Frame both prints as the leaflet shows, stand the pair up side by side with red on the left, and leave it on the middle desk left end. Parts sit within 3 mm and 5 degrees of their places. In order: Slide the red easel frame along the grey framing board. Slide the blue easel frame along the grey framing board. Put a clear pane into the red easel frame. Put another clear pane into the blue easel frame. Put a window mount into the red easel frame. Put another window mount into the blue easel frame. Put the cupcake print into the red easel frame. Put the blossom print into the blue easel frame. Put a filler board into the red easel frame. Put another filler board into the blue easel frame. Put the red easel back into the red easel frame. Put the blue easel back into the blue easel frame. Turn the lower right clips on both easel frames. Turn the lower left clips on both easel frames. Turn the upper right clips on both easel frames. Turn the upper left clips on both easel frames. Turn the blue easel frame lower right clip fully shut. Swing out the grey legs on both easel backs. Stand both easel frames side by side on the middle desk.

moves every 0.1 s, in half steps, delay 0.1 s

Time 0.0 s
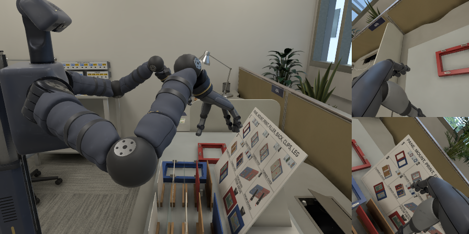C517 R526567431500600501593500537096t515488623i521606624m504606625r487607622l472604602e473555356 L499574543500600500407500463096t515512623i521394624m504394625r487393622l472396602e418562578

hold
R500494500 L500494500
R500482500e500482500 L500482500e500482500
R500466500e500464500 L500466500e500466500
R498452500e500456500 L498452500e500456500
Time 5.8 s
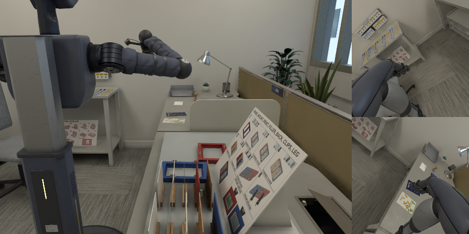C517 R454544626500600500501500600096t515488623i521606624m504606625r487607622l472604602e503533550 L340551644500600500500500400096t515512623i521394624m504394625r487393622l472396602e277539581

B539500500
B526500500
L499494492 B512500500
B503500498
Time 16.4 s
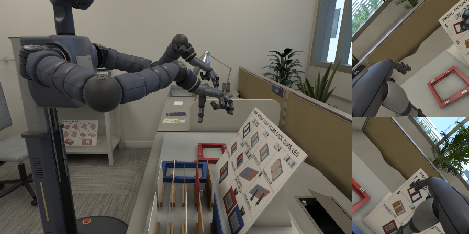C517 R531569472520598496597481515096t515488623i524605624m506606625r490540566l479539560e449532404 L527551530500600500401500512096t515512623i524395624m506394625r490460566l479461560e472539600

R475516494508526525500e511488511
R480512496506520520500e506488505
R484508497503514514500
R490504499501510508500
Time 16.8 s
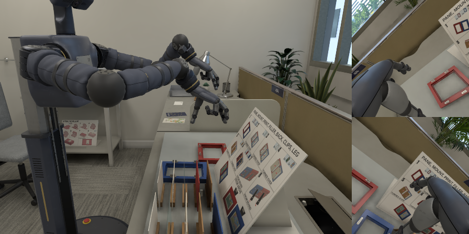C517 R525572471502600500600498496096t515488623i524605624m506606625r490540566l479539560e451530406 L527551530500600500401500512096t515512623i524395624m506394625r490460566l479461560e472539600

hold
R498500500
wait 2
R500502500t500501500i500498501m500499500 L500502500t500499500i500502501m500501500
R500514500t500503501i500496501m500498500 L498520496t500497501i500504501m500502500
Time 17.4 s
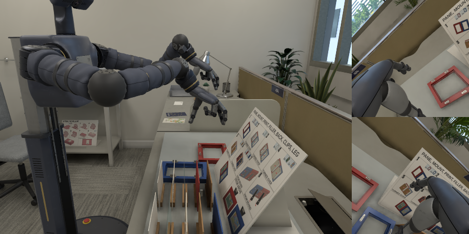C517 R524572471500600500600500493096t515488623i524605624m506606625r490540566l479539560e451529407 L527551530500600500401500512096t515512623i524395624m506394625r490460566l479461560e472539600

R500526500t500512503i499491502m500494501r500501498l500500498 L497538492t500489503i500508502m500506501r500500498l500499499
R500532500t500505501i500497500m500499500r500501500l501500500 L497548490500498500500t500495501i500503500m500501500r500501500l500499500
R500532500t500515503i500495502m500494501r500501498l500500499 L497548490t500485503i500505502m500506501r500500499l500500499
R500532500t500500499i500500499m500498499r500500501l500500501 L495550488t500500499i500501499m500502499r500500501l500500501
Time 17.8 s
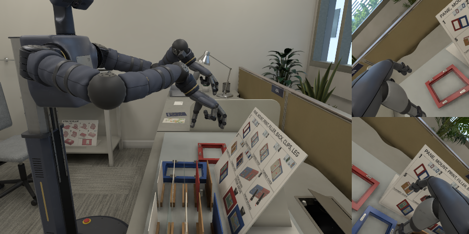C517 R524577471500600500600500493089t515496625i523598626m506602626r490540565l479539559e451532407 L526558529500600500401500512090t515505625i524401626m506398626r490460565l478461559e471542600

R500532500t500501499i500497499m500496499 L497550488t500499499i500504499m500504499
R500530500i500499499m500497499 L497548490500498500500i500501499m500504499
R500532500t500502499i500497499m500495500 L497548490t500498499i500503499m500505500
R500532500t500503500i500496500m500494500 L495550490t500496500i500504500m500506500
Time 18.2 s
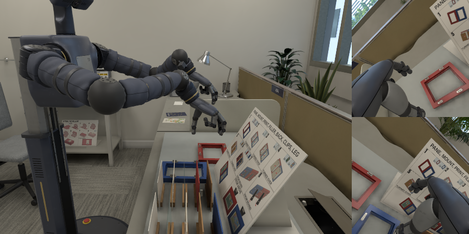C517 R524584471500600500600500493084t515498625i523596625m506599625r490540566l478539560e450535407 L526568527500600500401500511084t515502625i524404625m506402625r490460566l478461560e469548599

R500530500t500505500i500495500m500494500e498508500 L497548490t500491501i500506501r500500499l501500499
R498532500t500504500i500495500m500495500 L497548490500498500500t501476500i499513501m500512500r500500497l501500498
R498532498t500509500i500495500m500496500r500500499l500500499 L497548490t500496500i500505500m500505500r500500501l501500500
R500532500t501524499i500487500m500489499r500500497l501500498 L497548490t500500499m500505500r500500501e492516497
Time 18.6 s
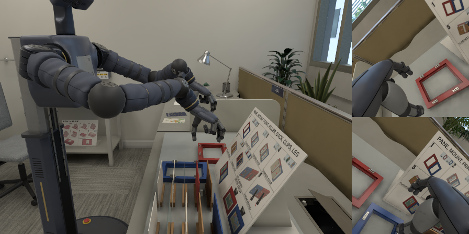C517 R524590471500600500600500493074t515503624i523591625m506592625r490540566l478539560e450538408 L525579525500600500401500510067t515492625i523411626m506409625r490460565l479461559e467553598

R500530500t500505500i500494500m500495500r500500501l501500500 L497548488t500498499i500502499m500506500r500500501l500500501e492514497
R498532500m500495500r500500501 L495550490500498500500t500484498i500507500m500510499r500500497l500500498
R500532500t500501500i500497500m500497501r500500501l500500501 L495548490t500497500i500505500m500505500r500500501l500501500
R500532500t500499500i500498500 L495548488t500495500i500505500m500504500r499500500l500500499
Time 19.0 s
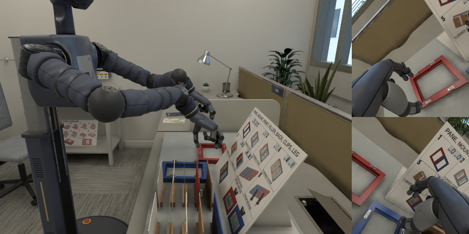C517 R524597471500600500600500493055t515514624i523582625m506584625r490540566l479539559e449541408 L525589523500600500400500509051t516484624i523417625m506418625r490460565l479461559e465556597

R500532500t500503500i500496500m500497500 L497548490t500505501r500500502l500500501
R500530500t500503500 L497550490t500496500
R500530500t500514498i500493499m500493498r500500498l500500498 L497548490500498500500t500499500i500503500m500502500
R500532500t500504500i500496500m500495500r500500501l500500501 L497548490t500493499i500504500m500503500
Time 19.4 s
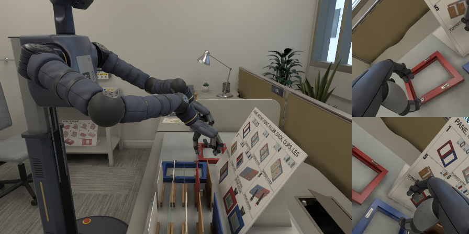C517 R524604471500600500600500493050t515515624i523579625m506581625r490540566l479539559e449544410 L524600520500600500400500509045t515482625i523422625m506422625r490460566l479461559e463561595

R498532500t500503500i500496500r500500501l500500501 L497548490t501482496i500510499m500509498r500500497l500500498
R498532500i500497501m501497501 L497546490t500499500i500504500m500504500r499500500l500500501
R500528500t500502500i500499500m500499500 L497538492t500489498i500506499m500506499r500500499l500500499e496510494
R500516500t501515497i500493499m500493498r500500498l500500498 L498524496t499509502i500498501m500499502r500500502l501500501
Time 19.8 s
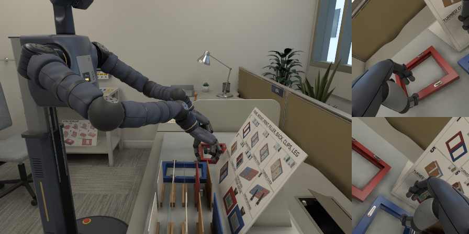C517 R524611471500600500600500493039t515521624i523574625m506576625r490540566l479539560e448548411 L523610518500600500400499508025t516470622i523429625m506429624r490460564l478461558e461565592

Rt500504500i500497500m500498500r500500499l501500500
Rt501512497i499492499m500493499r500500498l500500498 Lr500500501
Rt499491502i500503501m500501502r500500501l500500501
R500500500t499492501m500501501
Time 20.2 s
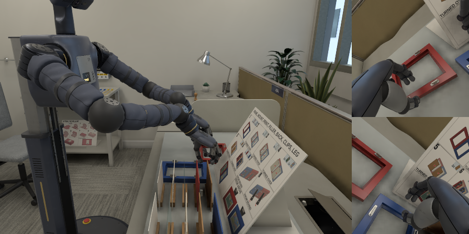C517 R524613471500600500600500493025t516529623i523569625m506571624r490540565l479539559e448549411 L523613518500600500400500508034t515477624i523428626m506428626r490460566l479461559e461566592

Rm500503501
R500512500e502500502 L500512500
R498532500502502500500e500510506 L500532500
R498546500502504500500e497518510 L500546500500500498500
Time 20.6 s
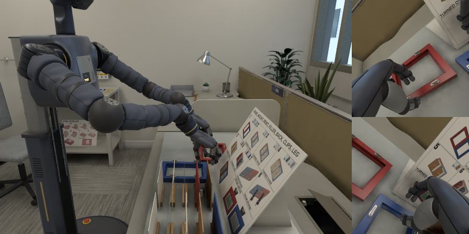C517 R524614471500600500600500493035t515522624i523572626m506572625r490540566l478539560e448549411 L523614518500600500400500508035t515478624i523428626m506428626r490460566l479461559e461566592

R498546500 L502546500
R500532500 L500534500
hold
R500502500
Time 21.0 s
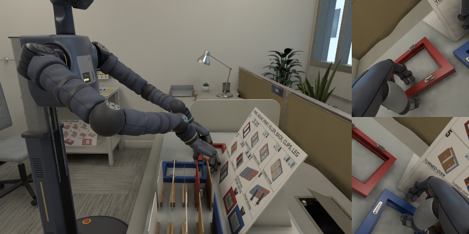C517 R524623471500600500600500492035t515522624i523572626m506572625r490540566l478539560e447552413 L524623518500600500400500508035t515478624i523428626m506428626r490460566l479461559e459569591

L500500500
Rt500508500i500491500m500491500 Lt500490500i500510500m500509500
Rt500512500i500487500m500488500 Lt500487500i500513500m500513500
Rt500512500m500488500 Lt500495500i500505500m500504500
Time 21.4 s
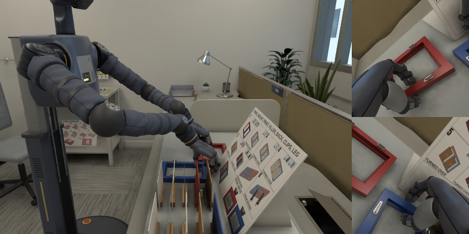C517 R524623471500600501600500492028t515525624i524568626m506568626r490540566l478539560e447553414 L524623518501600500400501508027t515474625i523432626m506432626r490460566l479461559e459569591

Rt501505499i500496499m500497499 Lt501487497i499506498m500506497r500500499l500500499
Rt502517494i499491496m500492496r500500498l501500498 Lt503474490i498512495m500512494r500500497l500500498
Rt504530487i498485494m499486493r500500497 Lt505460480i497521492m499520490l500500497
Rt505537482i497481492m499482491l501500497 Lt505460478i497521491m499522489r500500497
